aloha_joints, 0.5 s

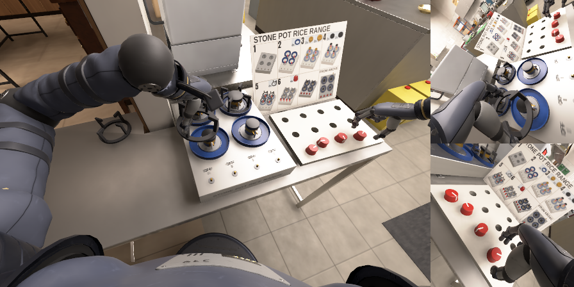R joints 88 71 -100 66 127 -57 -62, 560 -501 60, -1 0 -100, 73 68 -1, 57, tips 15 11 124, 24 83 125, 7 82 126, -10 40 66, -21 39 59. L joints 79 37 -62 132 61 -99 56, 438 80 202, 5 9 -99, -90 44 -1, 96, tips 15 14 121, 21 -95 127, 5 -115 123, -12 -101 121, -28 -100 105. Torso joints 644. Base. Camera 123 6 525, 58 5 -82, 9 -100 0
[1.379, 0.647, -1.087, 2.300, 1.060, -1.720, 0.976, 1.00, 0.015, 0.014, 0.121, 0.021, -0.095, 0.127, 0.005, -0.115, 0.123, -0.012, -0.101, 0.121, -0.028, -0.100, 0.105, 1.534, 1.244, -1.752, 1.147, 2.221, -0.999, -1.082, 0.59, 0.015, 0.011, 0.124, 0.024, 0.083, 0.125, 0.007, 0.082, 0.126, -0.010, 0.040, 0.066, -0.021, 0.039, 0.059, 0.644, 0.000, 0.000, 0.000]

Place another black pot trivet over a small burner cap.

[1.293, 0.564, -1.222, 2.288, 0.863, -1.685, 1.037, 0.93, 0.013, 0.009, 0.122, 0.021, -0.095, 0.127, 0.005, -0.098, 0.126, -0.012, -0.101, 0.121, -0.028, -0.101, 0.105, 1.531, 1.244, -1.752, 1.146, 2.224, -0.998, -1.086, 0.60, 0.015, 0.010, 0.124, 0.024, 0.083, 0.125, 0.007, 0.083, 0.126, -0.010, 0.040, 0.066, -0.022, 0.039, 0.059, 0.646, 0.000, 0.000, 0.000]
